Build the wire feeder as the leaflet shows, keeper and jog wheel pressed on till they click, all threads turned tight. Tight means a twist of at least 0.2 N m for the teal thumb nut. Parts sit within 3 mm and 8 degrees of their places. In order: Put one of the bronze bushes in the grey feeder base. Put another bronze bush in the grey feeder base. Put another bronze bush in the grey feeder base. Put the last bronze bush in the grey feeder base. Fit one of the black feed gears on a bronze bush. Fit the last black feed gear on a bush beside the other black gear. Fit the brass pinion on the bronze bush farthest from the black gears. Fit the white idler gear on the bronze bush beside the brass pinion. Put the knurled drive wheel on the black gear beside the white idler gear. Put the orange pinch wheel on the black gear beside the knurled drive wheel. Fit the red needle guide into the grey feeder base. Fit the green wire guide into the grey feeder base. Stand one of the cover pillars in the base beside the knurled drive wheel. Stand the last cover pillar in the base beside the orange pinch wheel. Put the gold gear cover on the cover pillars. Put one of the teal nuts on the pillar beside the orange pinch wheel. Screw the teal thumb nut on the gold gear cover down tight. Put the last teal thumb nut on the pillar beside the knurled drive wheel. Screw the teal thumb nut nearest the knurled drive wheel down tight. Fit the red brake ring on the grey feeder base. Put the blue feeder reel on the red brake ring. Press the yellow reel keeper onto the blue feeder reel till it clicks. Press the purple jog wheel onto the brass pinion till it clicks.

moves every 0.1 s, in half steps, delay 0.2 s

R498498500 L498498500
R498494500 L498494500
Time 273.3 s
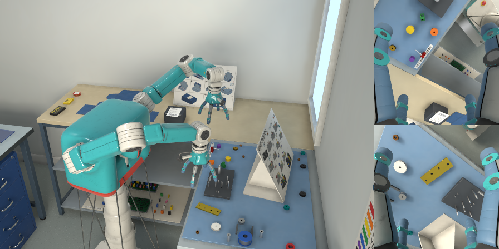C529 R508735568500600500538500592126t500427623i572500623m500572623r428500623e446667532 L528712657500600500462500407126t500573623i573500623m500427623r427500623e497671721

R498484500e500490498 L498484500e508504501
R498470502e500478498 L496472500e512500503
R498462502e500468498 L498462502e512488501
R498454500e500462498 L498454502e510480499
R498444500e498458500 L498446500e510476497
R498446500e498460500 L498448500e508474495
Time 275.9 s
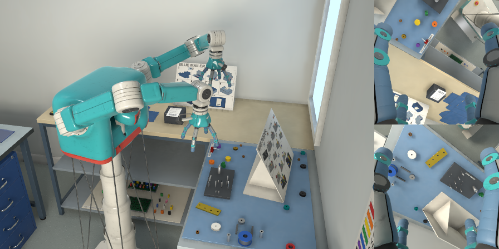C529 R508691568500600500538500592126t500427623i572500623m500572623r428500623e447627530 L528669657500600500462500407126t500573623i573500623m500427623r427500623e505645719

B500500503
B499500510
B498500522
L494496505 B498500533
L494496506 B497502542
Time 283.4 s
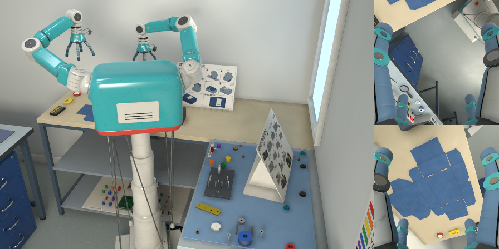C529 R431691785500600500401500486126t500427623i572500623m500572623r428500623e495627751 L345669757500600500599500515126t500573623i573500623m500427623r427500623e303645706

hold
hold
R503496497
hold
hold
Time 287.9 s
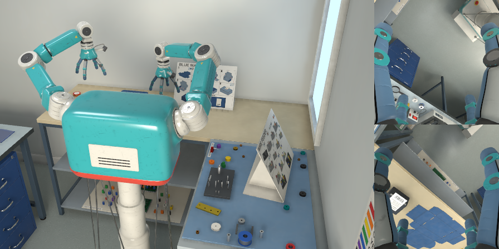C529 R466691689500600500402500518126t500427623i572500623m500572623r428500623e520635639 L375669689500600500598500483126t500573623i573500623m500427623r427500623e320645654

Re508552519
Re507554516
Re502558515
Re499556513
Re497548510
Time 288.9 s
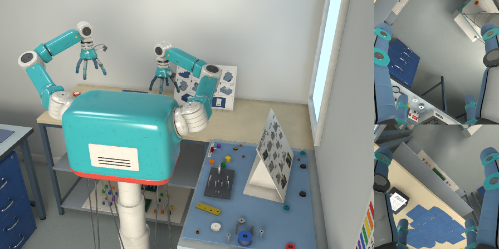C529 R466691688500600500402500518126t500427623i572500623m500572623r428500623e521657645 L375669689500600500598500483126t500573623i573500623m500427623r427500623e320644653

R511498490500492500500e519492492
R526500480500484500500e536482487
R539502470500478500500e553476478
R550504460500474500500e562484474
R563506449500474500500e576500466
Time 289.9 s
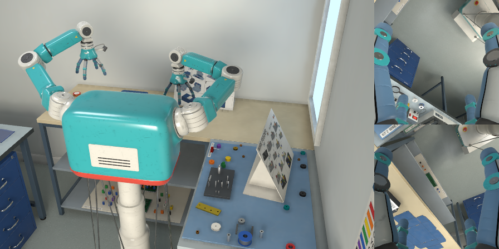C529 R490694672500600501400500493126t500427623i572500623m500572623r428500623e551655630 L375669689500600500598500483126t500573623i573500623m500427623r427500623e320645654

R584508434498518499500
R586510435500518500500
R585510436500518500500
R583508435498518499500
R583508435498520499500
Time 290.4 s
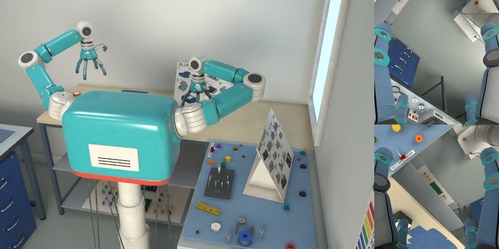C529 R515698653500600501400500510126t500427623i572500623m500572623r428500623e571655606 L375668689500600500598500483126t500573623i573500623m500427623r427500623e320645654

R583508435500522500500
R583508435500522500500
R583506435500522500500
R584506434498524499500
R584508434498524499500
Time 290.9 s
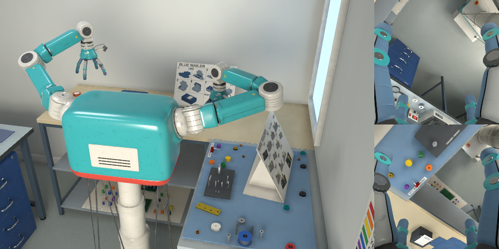C529 R536701637500600501404500528126t500427623i572500623m500572623r428500623e578649574 L375668689500600500598500483126t500573623i573500623m500427623r427500623e320645654

R586508435500526500500
R583506435500526500500
R583506435500524500500
R583506435500524500500
R585508436500526500500
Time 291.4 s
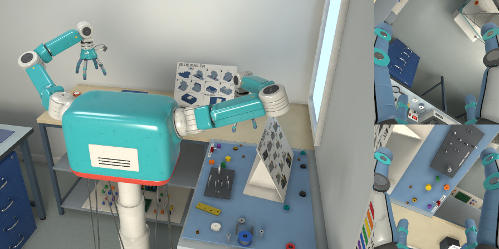C529 R560703619500600500413500550126t500427623i572500623m500572623r428500623e570638546 L375668688500600500598500483126t500573623i573500623m500427623r427500623e320645654

R586508435498526499500
R583506435499524497500e473488463
R585506436501524498500
R583508435500524500500
R583508435498526499500
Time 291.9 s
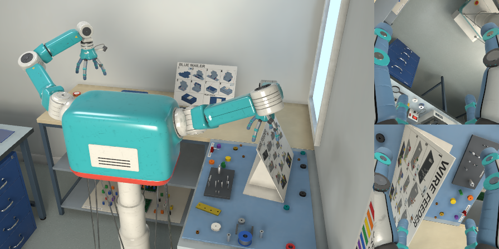C529 R583706602500600500427500569126t500427623i572500623m500572623r428500623e561633534 L375669689500600500598500483126t500573623i573500623m500427623r427500623e320645654

R574506442498522499500
R566506448500520500500
R549504462501514498500e502506497
R535502472499510497500e504508498
R518500485498506499500
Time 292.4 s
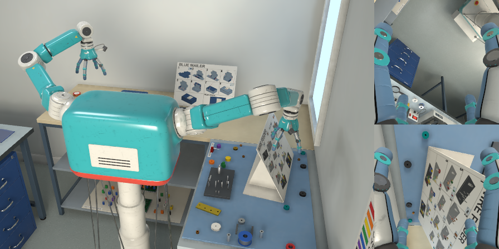C529 R604709586499600500444499583126t500427623i572500623m500572623r428500623e560632532 L375668689500600500598500483126t500573623i573500623m500427623r427500623e320645654

hold
hold
hold
hold
hold
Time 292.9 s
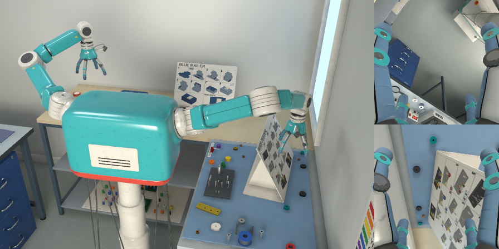C529 R607709583500600500446500584126t500427623i572500623m500572623r428500623e561633532 L375668689500600500598500483126t500573623i573500623m500427623r427500623e320645654

R501496498
hold
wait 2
R511496497t500508500i492500500m500492500r508500500
R522494494t500512500i488500500m500488500r512500500
R534492494t500511500i489500500m500489500r511500500
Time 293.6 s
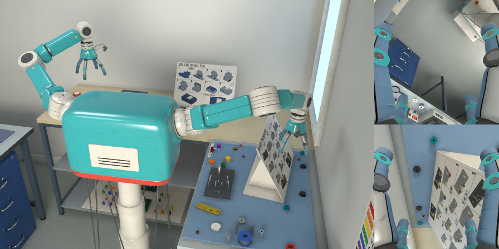C529 R608709583500600500446500584126t500429623i571500624m500571624r429500624e561633533 L375668688500600500598500483126t500573623i573500623m500427623r427500623e320645654

R540490496t500509499i490500499m500490499r510500499
R533492496t500506500i490500500m500489500r510500500
R525492497t500505500i489500500m500489500r511500500
Rt500505500i488500500m500488500r512500500
R504496498t500506500i489500500m500489500r511500500
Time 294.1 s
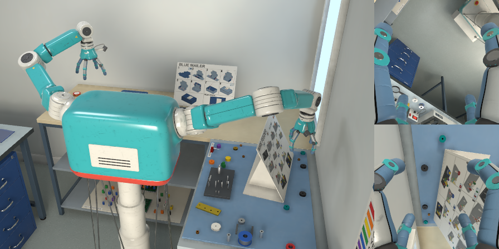C529 R617707582500600500446500584095t500444623i553500623m500552623r447500623e564635536 L375668689500600500598500483126t500573623i573500623m500427623r427500623e320645654

Rt500508500i489500500m500489500r511500500
Rt500509500i488500500m500488500r512500500
Rt500509500i488500500m500488500r512500500
Rt500508500i488500500m500488500r512500500 B505500500
Rt500512500i487500500m500487500r513500500 B514500499
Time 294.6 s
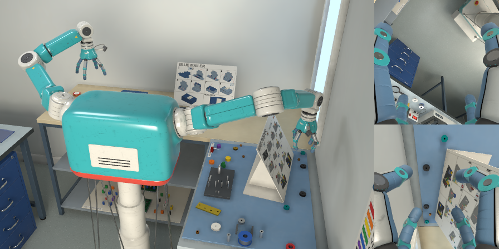C529 R617707582500600500446500584067t500456623i536500624m500536624r464500624e564635536 L375668689500600500598500483126t500573623i573500623m500427623r427500623e320645654

Rt500512500i487500500m500487500r513500500 B523500498
Rt500512500i494500500m500494500r506500500 B532500497
Rt500513499i494500499m500494499r506500499 B542500497
Rt500510500i498500499m500498499r502500499 B550500496
Rt500506497i486500495m500487495r513500495 B556500495
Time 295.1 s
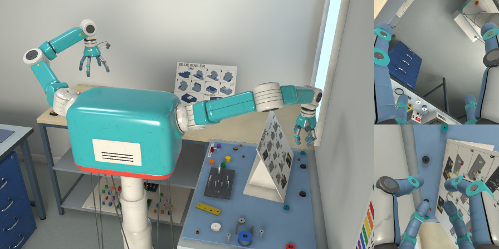C529 R621707598500600500447500585033t500475623i521500623m500521623r479500623e567635550 L379668706500600500598500482126t500573623i573500623m500427623r427500623e323645669

Rt500502500i498500500m500498500r502500500 B561500495
Rt500505499i494500498m500494498r506500498 B566499495
Rt500515493i484500490m500483490r517500490 B567499495
Rt500500501i502500501m500502501r499500501 B566499497
Rt500497503i507500504m500508504r493500504 B565499498
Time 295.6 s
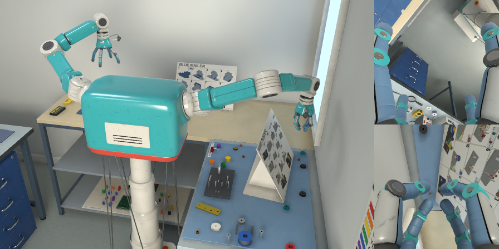C529 R627707625500600500449500586013t500485621i511500620m500511620r489500620e572635580 L387669739500600500598500480126t500573623i573500623m500427623r427500623e331645705

Rt500493504m500511505 B561499498
B556499499
B549499500
R498498495 B542499500
Ri501500500r499500500 B533499501
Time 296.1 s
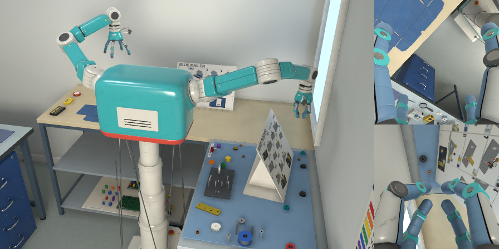C529 R633707654500600500450500587024t500481623i518500623m500519623r482500623e578635609 L396669771500600499598500478126t500573623i573500623m500427623r427500623e339645738

B523499502
B512499504
hold
hold
hold
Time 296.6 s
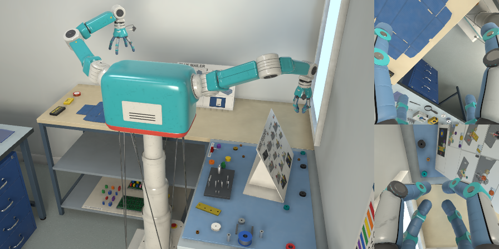C529 R636707664500600500450500587025t500481623i519500623m500519623r481500623e580635620 L398669781500600499598500478126t500573623i573500623m500427623r427500623e342645748

hold
hold
hold
hold
hold
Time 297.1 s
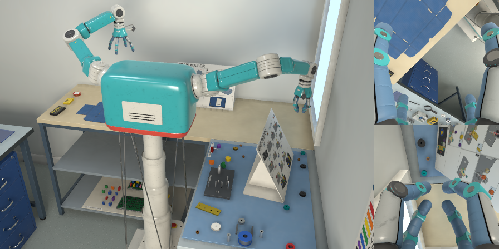C529 R636707664500600500450500587025t500481623i519500623m500519623r481500623e581635620 L398669781500600500598500478126t500573623i573500623m500427623r427500623e342645748

hold
hold
R502518501
R504542502500502500500
R505562503500510500500
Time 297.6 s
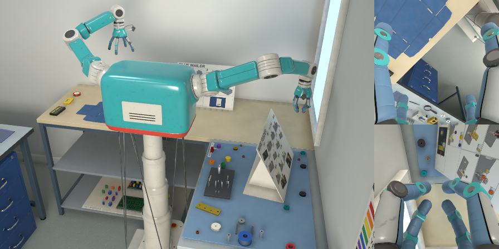C529 R636709664500600500450500587025t500481623i519500623m500519623r481500623e581635620 L398669781500600500598500478126t500573623i573500623m500427623r427500623e341645748

R507578504500518500500
R512590507500516500500
R519600508
R523604508
R523606508
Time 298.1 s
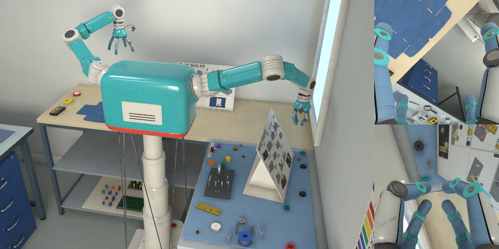C529 R639731666499600500459500591025t500481623i519500623m500519623r481500623e588641629 L398668780500600500598500478126t500573623i573500623m500427623r427500623e341645748

R523604508501498498500
R522600510501496498500
R520590509
R518578505
R514562503498498499500
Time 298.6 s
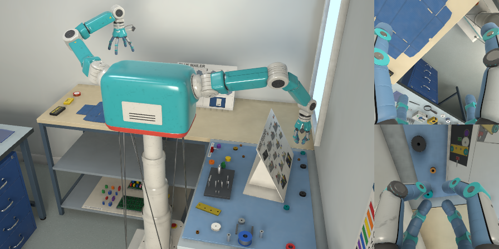C529 R645760669499600500458500591025t500481623i519500623m500519623r481500623e597658644 L398668781500600500598500478126t500573623i573500623m500427623r427500623e341645748

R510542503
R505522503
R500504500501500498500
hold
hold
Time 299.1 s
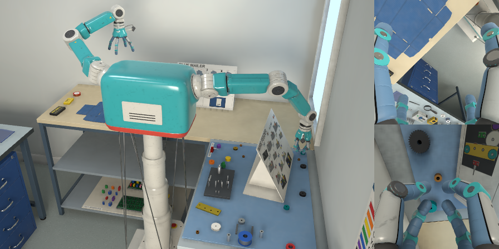C529 R647771670500600500457500590025t500481623i519500623m500519623r481500623e599667650 L398668781500600500598500478126t500573623i573500623m500427623r427500623e341645748

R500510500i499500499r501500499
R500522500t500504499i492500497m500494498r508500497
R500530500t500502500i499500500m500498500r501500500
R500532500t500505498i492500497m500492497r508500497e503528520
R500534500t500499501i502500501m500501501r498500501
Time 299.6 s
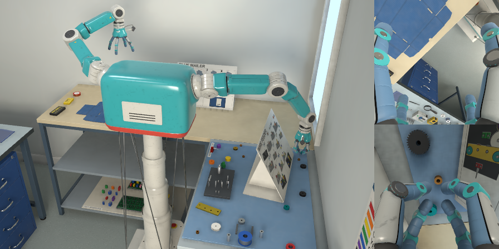C529 R647775670500600500457500590019t500484622i515500622m500516622r485500622e599670651 L398668781500600500598500478126t500573623i573500623m500427623r427500623e341645748

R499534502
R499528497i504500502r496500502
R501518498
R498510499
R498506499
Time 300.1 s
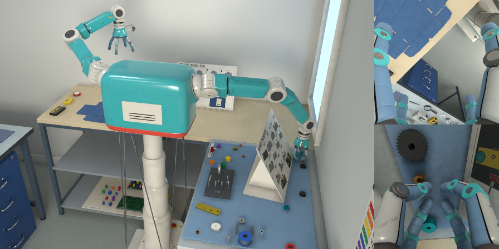C529 R647784670500600500457500590021t500483623i516500623m500517623r484500623e599678654 L398669781500600500598500478126t500573623i573500623m500427623r427500623e341645748

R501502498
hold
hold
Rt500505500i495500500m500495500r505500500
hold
